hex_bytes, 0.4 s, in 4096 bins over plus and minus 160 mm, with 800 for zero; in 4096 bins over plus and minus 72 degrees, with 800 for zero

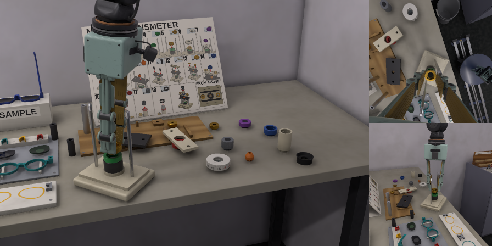R -164 432 854, -10 99 2, -22 0 -98, 38. Base. Camera 547, 0 42 91, 100 1 0

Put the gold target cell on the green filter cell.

7F7803859800800800D65800800800
